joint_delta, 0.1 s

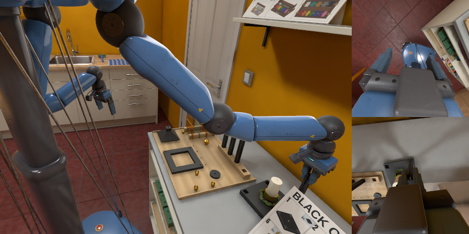R joints 58 43 54 6 -86 -29, 441 -740 181, 19 -10 -98, -47 -88 0, 18. L joints 6 -27 138 0 -99 0, 302 239 157, 21 2 -98, 10 -99 0, 94. Torso joints 831. Base. Camera -258 -640 671, 72 51 -48, 60 -79 6

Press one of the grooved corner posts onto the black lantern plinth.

R500501493500505500482 L499501500500499501500 B500500500
